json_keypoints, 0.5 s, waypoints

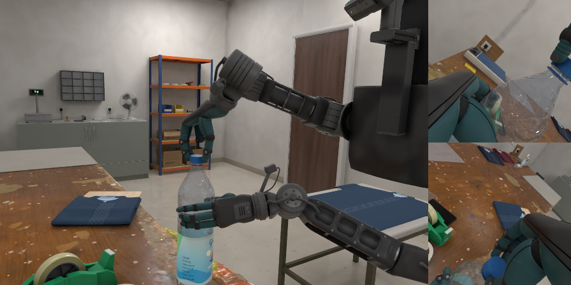R 605 -168 332, -1 0 -100, 38 -92 0, 28, tips 17 24 125, 25 67 126, 7 67 125, -10 43 56. L 604 -167 208, 38 -90 -21, -92 -39 0, 84, tips 16 -1 125, 21 -103 125, 4 -97 125, -12 -100 122. Camera 954 491 479, -51 -85 -15, -86 51 2
{"right": {"points": [606.2, -168.5, 452.5, 596.3, -146.3, 332.6, 614.7, -190.7, 332.4], "thumb": [16.7, 24.1, 124.5], "index": [24.9, 66.9, 125.8], "middle": [6.6, 67.4, 125.1], "ring": [-10.2, 43.2, 56.2]}, "left": {"points": [558.8, -59.1, 233.6, 556.4, -187.3, 207.9, 652.3, -146.9, 208.2], "thumb": [15.7, -1.1, 124.6], "index": [20.7, -103.3, 125.0], "middle": [4.1, -97.0, 125.3], "ring": [-12.4, -99.7, 122.0]}}

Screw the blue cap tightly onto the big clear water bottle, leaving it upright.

{"right": {"points": [606.0, -168.1, 450.7, 574.4, -160.0, 330.9, 635.6, -176.3, 330.4], "thumb": [15.3, 17.6, 124.4], "index": [23.8, 76.0, 125.3], "middle": [6.6, 75.6, 125.0], "ring": [-10.2, 41.2, 64.2]}, "left": {"points": [558.8, -60.4, 233.6, 564.2, -185.4, 207.9, 644.8, -151.3, 208.1], "thumb": [17.3, -28.2, 123.4], "index": [20.6, -94.3, 128.0], "middle": [4.1, -90.1, 125.3], "ring": [-12.4, -97.4, 122.0]}}
